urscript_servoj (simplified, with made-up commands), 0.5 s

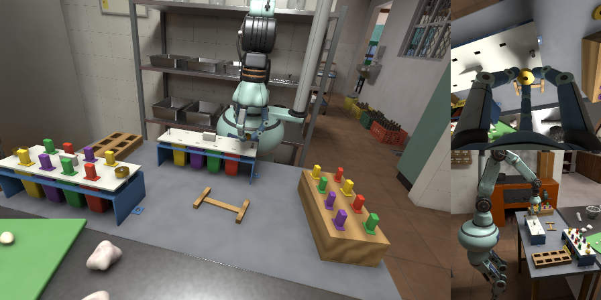R joints -10 8 120 -1 44 -39, 377 72 144, 1 1 -100, 64 77 1, 22, tips 0 -20 146, 17 10 145, -15 9 146. Torso joints 280. Base. Camera 947 177 383, -86 -24 -45, -31 95 8
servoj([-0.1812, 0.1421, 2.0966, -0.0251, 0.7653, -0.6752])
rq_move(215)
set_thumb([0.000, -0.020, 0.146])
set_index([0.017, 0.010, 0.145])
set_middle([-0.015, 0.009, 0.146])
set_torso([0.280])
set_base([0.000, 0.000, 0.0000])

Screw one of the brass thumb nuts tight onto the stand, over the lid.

servoj([0.0957, 0.1053, 2.0884, 0.0146, 0.8096, -1.6189])
rq_move(241)
set_thumb([0.000, -0.004, 0.138])
set_index([0.000, 0.000, 0.135])
set_middle([0.003, -0.003, 0.135])
set_base([0.000, 0.000, 0.0001])
